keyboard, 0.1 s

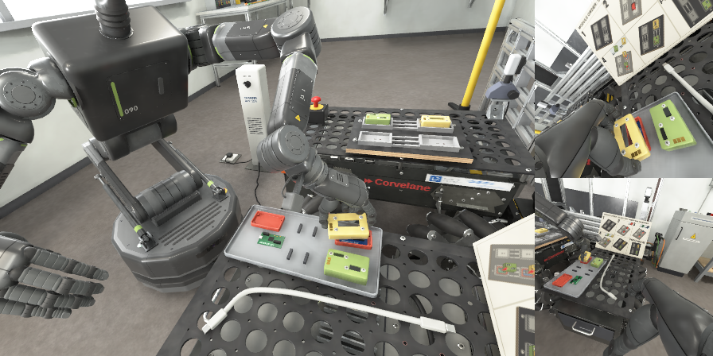R -321 291 225, 26 89 39, 90 -7 -43, 96, tips 15 -12 123, 21 106 124, 4 106 125, -13 107 122, -28 104 102. L 117 415 380, 10 99 9, -99 8 14, 51, tips 15 -1 124, 14 -90 125, 6 -45 63, -10 -42 56, -22 -42 51. Base. Camera 473, -7 59 80, 99 12 0

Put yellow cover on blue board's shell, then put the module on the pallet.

L> d2 e2 x15
